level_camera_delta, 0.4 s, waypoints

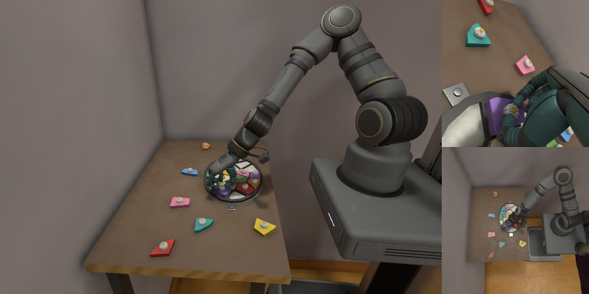R -4 415 527, 0 100 0, -97 0 -24, 7, tips 14 24 91, 15 50 92, 6 37 57. Base. Camera 1289, -1 47 88, 100 1 0

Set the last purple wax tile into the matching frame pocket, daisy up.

R500506500500500500497t500503499i500497499m500500501 B500500500
